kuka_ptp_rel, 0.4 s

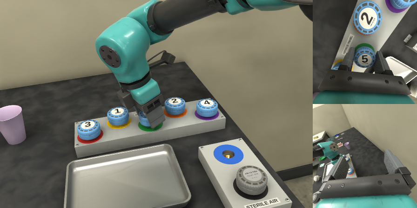R joints 0 7 142 7 -52 161, 522 -342 307, 99 -5 -15, -6 -99 -8, 94. L joints -26 71 54 -5 70 68, 719 -104 61, -20 -16 -97, -62 79 0, 51. Camera 624 459 442, 12 -84 -53, -99 -10 -6

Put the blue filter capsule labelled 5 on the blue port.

L: PTP_REL {A1 0.01, A2 -5.46, A3 11.99, A4 -0.87, A5 -17.54, A6 42.72}
L: GRIP(40.7)
